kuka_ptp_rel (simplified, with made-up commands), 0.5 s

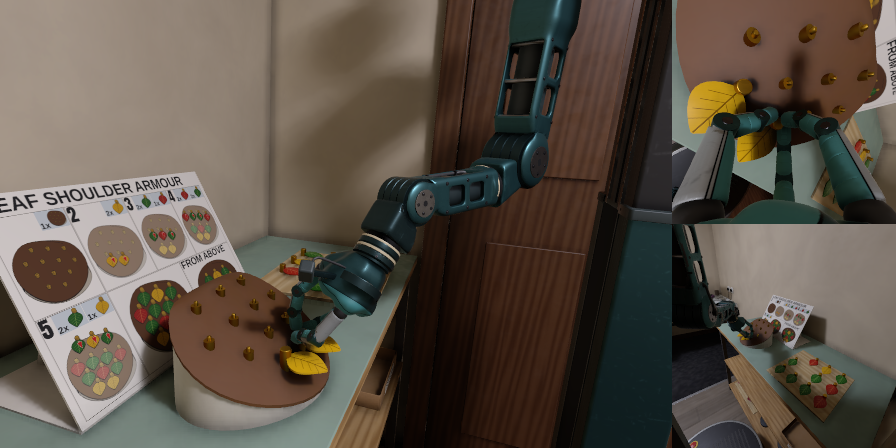R joints -59 -2 87 3 -47 105, 353 302 75, 67 -1 -74, 37 -87 34, 7, tips 0 -17 151, 4 2 150, -12 7 152. Torso joints 815. Base. Camera 100 794 356, 38 -90 -22, -92 -39 5

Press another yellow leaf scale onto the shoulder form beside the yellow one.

PTP_REL {A1 -0.22, A2 0.18, A3 0.01, A4 -0.20, A5 -0.22, A6 0.32}
GRIP(11.7)
SET_thumb({thumb_x 0.0, thumb_y -16.5, thumb_z 6.7})
SET_index({index_x 15.1, index_y 8.3, index_z 9.4})
SET_middle({middle_x -19.2, middle_y 11.6, middle_z 11.2})
